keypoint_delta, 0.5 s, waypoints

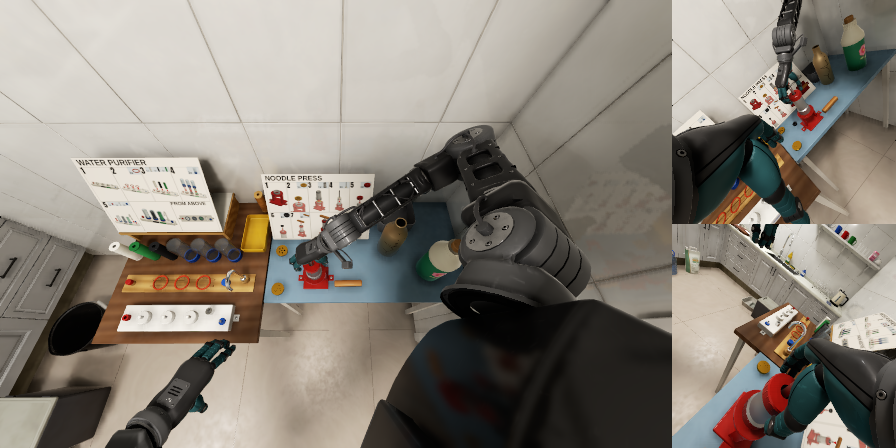R -81 719 215, 1 100 0, -99 1 -14, 68, tips 15 5 125, 24 88 125, 6 88 126, -10 40 64. L -269 606 -77, -1 100 0, -28 0 -96, 96, tips 15 12 123, 21 -106 124, 4 -106 125, -13 -107 122. Base. Head -60 63. Camera 918, 0 89 45, 100 0 0

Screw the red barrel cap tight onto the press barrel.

R499499501472501548530500452t500501500i500501500m500500500r500500501 L500500500 B500500500 E500500
